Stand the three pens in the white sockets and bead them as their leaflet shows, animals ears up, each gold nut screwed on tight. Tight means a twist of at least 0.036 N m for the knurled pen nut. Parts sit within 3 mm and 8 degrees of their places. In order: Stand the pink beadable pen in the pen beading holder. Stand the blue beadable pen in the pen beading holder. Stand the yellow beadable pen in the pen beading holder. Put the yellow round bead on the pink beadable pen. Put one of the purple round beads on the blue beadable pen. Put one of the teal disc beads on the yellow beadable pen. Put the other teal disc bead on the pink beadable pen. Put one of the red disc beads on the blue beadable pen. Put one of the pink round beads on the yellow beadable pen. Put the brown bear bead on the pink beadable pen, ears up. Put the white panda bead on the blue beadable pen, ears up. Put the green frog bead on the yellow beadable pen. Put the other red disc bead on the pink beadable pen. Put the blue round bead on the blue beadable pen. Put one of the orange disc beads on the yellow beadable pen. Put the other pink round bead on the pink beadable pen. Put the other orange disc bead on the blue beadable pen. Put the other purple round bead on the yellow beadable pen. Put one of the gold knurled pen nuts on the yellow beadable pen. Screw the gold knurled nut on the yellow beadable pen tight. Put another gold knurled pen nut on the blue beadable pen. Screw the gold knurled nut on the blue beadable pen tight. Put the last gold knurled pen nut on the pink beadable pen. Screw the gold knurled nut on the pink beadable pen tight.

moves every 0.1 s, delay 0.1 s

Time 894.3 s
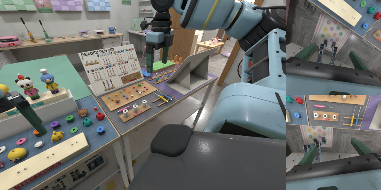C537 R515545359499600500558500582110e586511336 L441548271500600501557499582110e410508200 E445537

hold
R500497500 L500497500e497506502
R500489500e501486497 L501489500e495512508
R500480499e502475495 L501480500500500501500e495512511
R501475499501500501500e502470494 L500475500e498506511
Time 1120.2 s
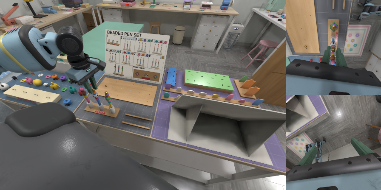C548 R636542230500600501587500450110e618504157 L444590338500600500466500406019e376544302 E530548

L500500500500442501500e499496501
L500500500501442501500
L500499500501442500500
L500501499500442500500
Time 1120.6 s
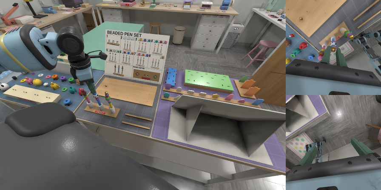C548 R636542230500600501587500450110e618504157 L444590338500600500549500413019e376543303 E530548

L500500500500442500500
L500500500500443501500
L500500500500443501500
L500500500501442501500
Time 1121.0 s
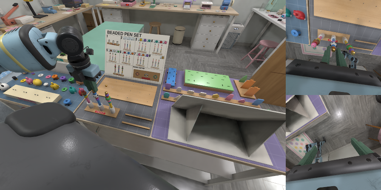C548 R636543230500600501587500450110e618504157 L444590338500600500598500479019e376543302 E530548

L500500500501442500500
L500500500501442500500
L500500500500442500500
L500500500500451500496
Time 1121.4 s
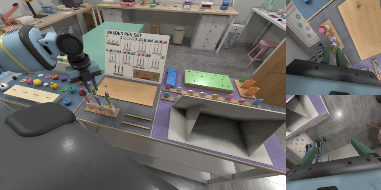C548 R636543230500600501587500450110e618504157 L444590338500600500579500561019e376543302 E530548

L500500500500473500500
L500500500500492500496
hold
L500500500500500500497
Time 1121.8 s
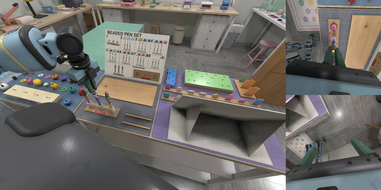C548 R636543230500600501587500450110e618504157 L444590338500600500545500589012e376544302 E530548

hold
L500500500500509500500
L500500500500531500500
L500500500500550500500
L500500500500557500500
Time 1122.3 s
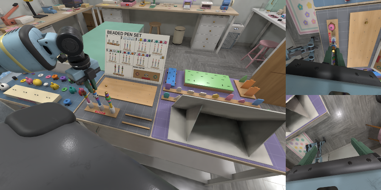C548 R636543230500600501587500450110e618504157 L444590338500600500561500579012e376544302 E530548

L500500500499558500500e499497501
L500500500499558499500
L500500500499558499500
L500500500500558499500
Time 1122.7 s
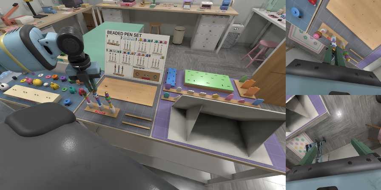C548 R637543231500600501587500450110e618504157 L444590338500600500600500506012e376543302 E530548

L500500500500558499500
L500500500500558500500
L500500500500558500500
L500500500499558500497
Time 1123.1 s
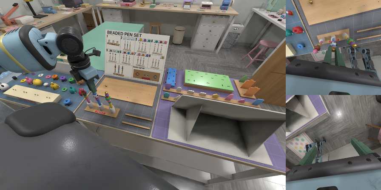C548 R637543231500600501587500450110e618504157 L444590338500600500570500428012e376543302 E530548

L500500500499558500500
L500500500500558499500
L500500500500558499500
L500500500500558499500
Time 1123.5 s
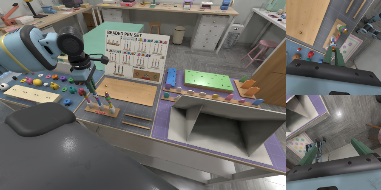C548 R637543231500600501587500450110e618504157 L444590338500600500491500400012e376544302 E530548

L500500500499558500500e499497501
L500500500499558500500
L500500500500558499500
L500500500500558499500
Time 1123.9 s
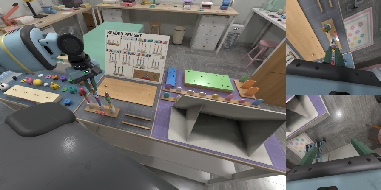C548 R637543231500600501587500450110e618504157 L444591338500600500419500442011e376543303 E530548

L500500500500558499500
L500500500500558500500
L500500500500549500500
L500500500500527500500
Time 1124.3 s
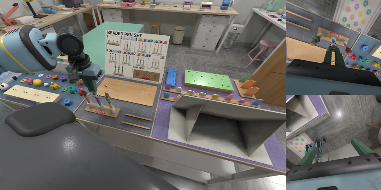C548 R637543231500600501587500450110e618504157 L444591338500600500403500523011e376544302 E530548

hold
L500500500500501500500
hold
L500500500500505500500
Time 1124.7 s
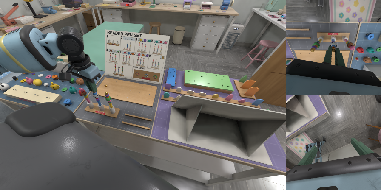C548 R637543231500600501587500450110e618504157 L444591338500600500411500546011e376544302 E530548

L500500500499518500500
L500500500499523500500
L500500500500515500500
hold
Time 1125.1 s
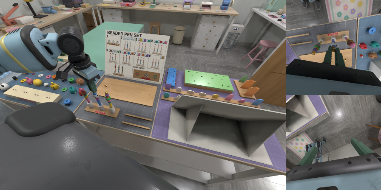C548 R637543231500600501587500450110e618504157 L444591338500600500422500563011e376544303 E530548

hold
hold
hold
L500500500500500500507
hold
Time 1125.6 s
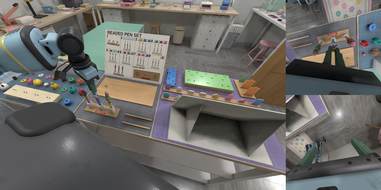C548 R637543231500600501587500450110e618504157 L444591338500600500425500566011e376544303 E530548

hold
hold
L500500500500493500500
L500500500500477500500
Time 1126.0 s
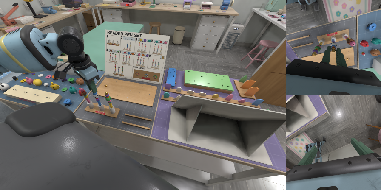C548 R637543231500600501587500450110e618504157 L444591338500600500425500566018e376544303 E530548

L500500500500463500500
L500500500500457500500
L500500500500457500500
L500500500501457501500
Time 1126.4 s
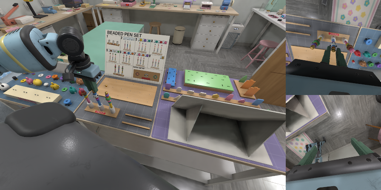C548 R637543231500600501587500450110e618504157 L444591338500600500403500525018e376544302 E530548

L500500500501463501496
L500500500500480500500
L500500500500494500496
hold
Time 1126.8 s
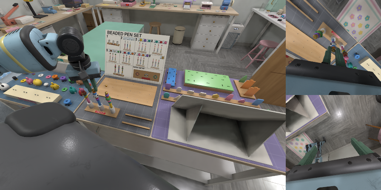C548 R637543231500600501587500450110e618504157 L444591338500600500403500476014e376544302 E530548

L500500500500500500497
hold
L500500500500508500500
L500500500500526500500e499497501
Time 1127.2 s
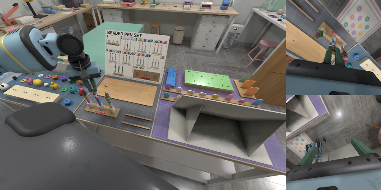C548 R637543231500600501587500450110e618504157 L444591338500600500403500476011e376544302 E530548

L500500500499540500500
L500500500499546499500
L500500500500540499500
L500500500500522500500
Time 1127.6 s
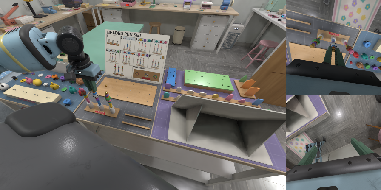C548 R636542230500600501587500450110e618504157 L444590338500600500405500532012e376543302 E530548

L500500500500507500500
hold
hold
L500500500500514500500
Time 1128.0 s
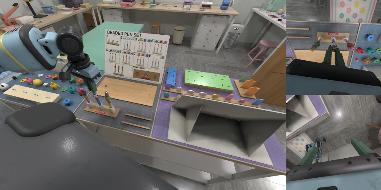C548 R636542230500600501587500450110e618504157 L444590338500600500410500544012e376543302 E530548

L500500500500525500500
L500500500500519500508
hold
hold
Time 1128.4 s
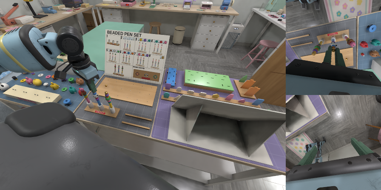C548 R636542230500600501587500450110e618504157 L444590338500600500423500564012e376543302 E530548

L500500500500500500500
hold
hold
L500500500500500500512
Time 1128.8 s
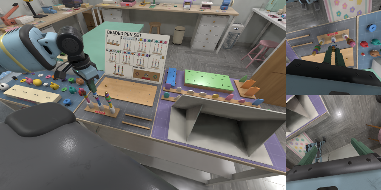C548 R636542230500600501587500450110e618504157 L444590338500600500423500564012e376543302 E530548

hold
hold
hold
L503499503
L508497509
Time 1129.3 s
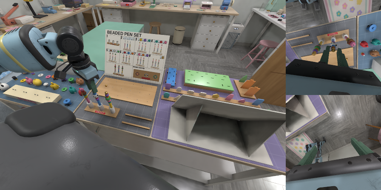C548 R636542230500600501587500450110e618504157 L444590338500600500423500564024e376543302 E530548

L510497516500494500500
L509500521500485500500
L505505523500473500497e511501511
L499511524500460501500
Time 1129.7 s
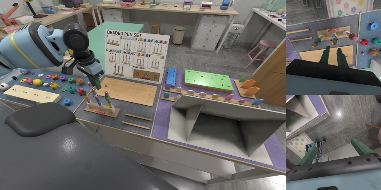C548 R636542230500600501587500450110e618504157 L448589344500600500417500556024e380545307 E530548

L495514525501451501500
L493517525501447500500
L493517526501446500500
L493518526501445501500
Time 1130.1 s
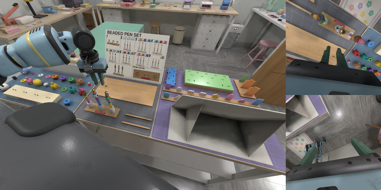C548 R636542230500600501587500450110e618504157 L446595355500600500400500492021e383546310 E530548

L493517527501445501500e509505507
L494517527501445501500e509503507
L493517527501445501500e510503508
L493519527501445500500
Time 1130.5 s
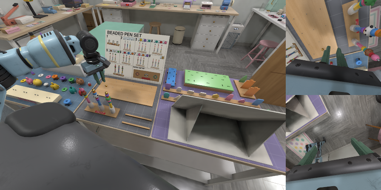C548 R637543231500600501587500450110e618504157 L443603366500600500438500421021e387549313 E530548

L493523529501449500500
L494531531500458500500
L496532527500472500500
L497524518501487501500
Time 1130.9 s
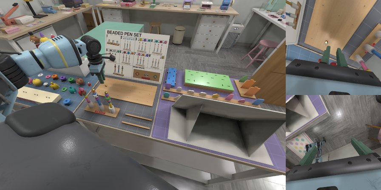C548 R636542230500600501587500450110e618504157 L440613379501600499507499400021e394553317 E530548

L499513510501496501500
L500506504
hold
L500501501
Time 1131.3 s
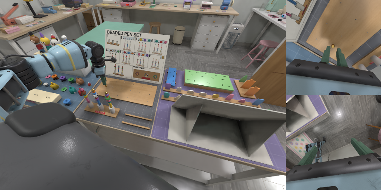C548 R636542230500600501587500450110e618504157 L440620384500600500519500402021e398556319 E530548

hold
L500500500
hold
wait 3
L500504500
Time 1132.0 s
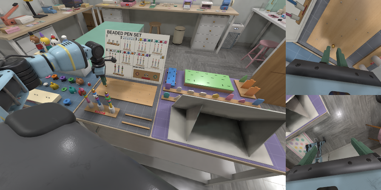C548 R636542230500600501587500450110e618504157 L440620384500600500519500402021e398556319 E530548

L500508500
L500512500
L500512500
L500511500
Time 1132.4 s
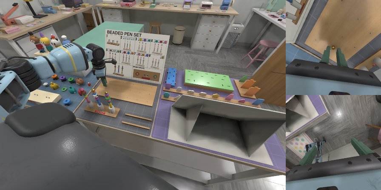C548 R636542230500600501587500450110e618504157 L440624384500600500519500402021e398557319 E530548

L500508500500500500497
L500505500
L500502500500500499497
L500500500
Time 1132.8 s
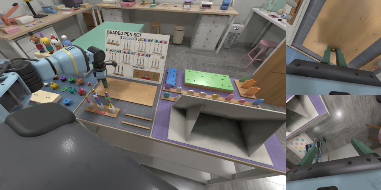C548 R636542230500600501587500450110e618504157 L440627384500600500519500402015e399558319 E530548

L500499500500499500497
hold
L500500500500500500497
hold
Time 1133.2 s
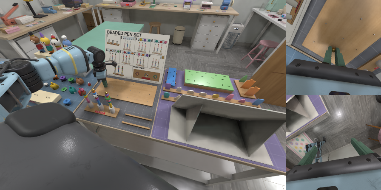C548 R636542230500600501587500450110e618504157 L440627384500600500520500402012e399558319 E530548

L500499500
L500492500
L500484500500499500500
L499475498500494500500
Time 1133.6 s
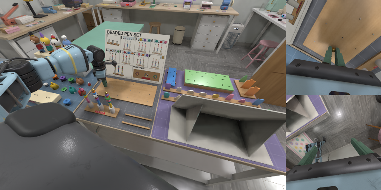C548 R636542230500600501587500450110e618504157 L440624384500600500520500402012e399558319 E530548

L499470496500487500500
L498472492500477501500e490487496
L497476489500467501500
L496480486500458500500
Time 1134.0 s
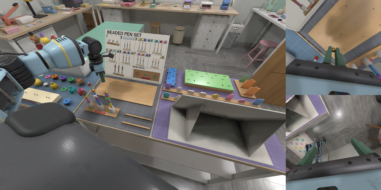C548 R636542230500600501587500450110e618504157 L439613382500600500544500410012e395553318 E530548

L495483484500451500500
L494484483500447500500
L495483482499446500500
L495483483499446500500e487490491
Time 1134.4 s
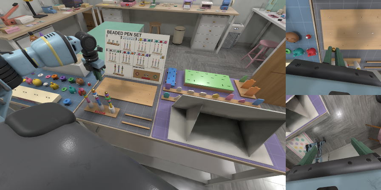C548 R636542230500600501587500450110e618504157 L437605375500600500593500462012e389551314 E530548

L495483483500446501500
L495483483500446501500
L495484482500446500500
L495483482500446500500
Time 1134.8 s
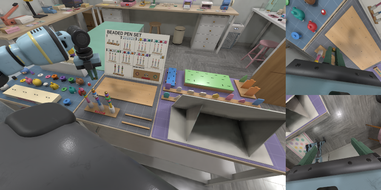C548 R636542230500600501587500450110e618503157 L435597367500600500592500540012e384547310 E530548

L494483482500446500500
L494483483500446500500
L495484482500448500500
L494487479499455501500
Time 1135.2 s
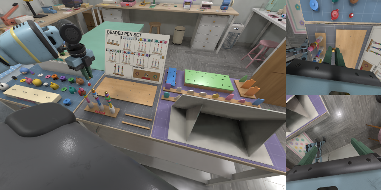C548 R636542230500600501587500450110e618504157 L432590360500600501536499593012e378545305 E530548

L493490477499463501500
L492493473500473500500
L491496470500482500500
L492498474500490500500
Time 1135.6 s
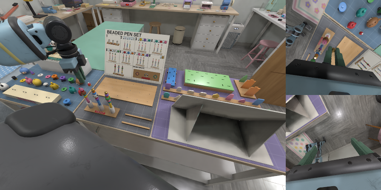C548 R636542230500600501587500450110e617503157 L429586349500600500487500599012e373542299 E530548

L495500482
L497501490499499500500
L499501495
hold
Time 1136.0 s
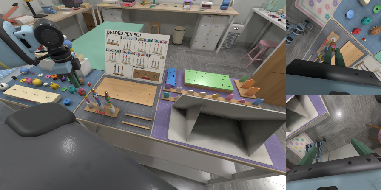C548 R636542230500600501587500450110e617503157 L427586342500600500481500598012e368539292 E530548

hold
hold
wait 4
L502502501
L504504501
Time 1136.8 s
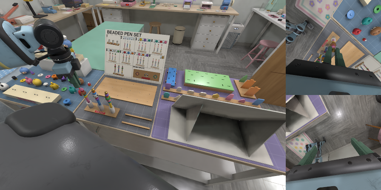C548 R636542230500600501587500450110e618504157 L427586342500600500481500598012e368539292 E530548

L503505501
L501504501
L500504500
L500505500
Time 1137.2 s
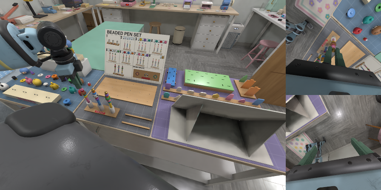C548 R636542230500600501587500450110e617503157 L428588342500600500481500598012e369540293 E530548

L500504500
L500503500500504500500
L500502499500524499500
L500501499500545499500
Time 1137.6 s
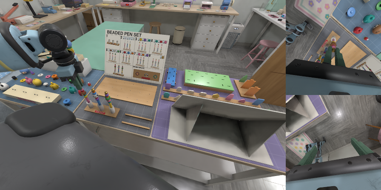C548 R636542230500600501587500450110e617503157 L428590342500600500487500599012e369540293 E530548

L500500500500555499500
L500500500500557500500
L500500500500558500500
L500500499499558499500
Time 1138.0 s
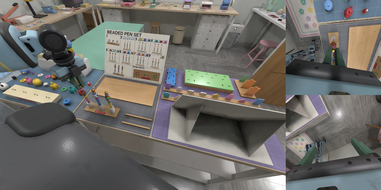C548 R636542230500600501587500450110e618503157 L428590342500600500563500578012e369539292 E530548

L500500500499558499500
L500500500500557499500
L500500500500557500500
L500500499500558500500
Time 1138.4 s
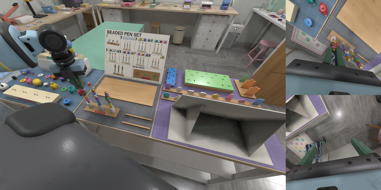C548 R636542230500600501587500450110e618503157 L428590342501600500600499504012e369539292 E530548

L500500500500558499500
L499500500499558499500
L499500500499558500500
L500500500500558500500
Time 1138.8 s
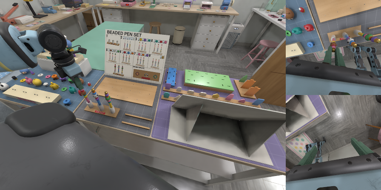C548 R636542230500600501587500450110e618504157 L428590342500600500568499427012e369539292 E530548

L500500500500558499500
L500500500500557499500
L500500500500557499500
L500500500500558500500
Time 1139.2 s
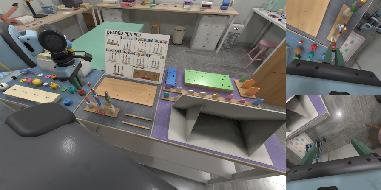C548 R636542230500600501587500450110e618503157 L428590342500600500490500400012e369539292 E530548

Re501500500 L500500500499558500500e500504501
L500500500499558500500
L500500501500562499500
L500501500500560499500
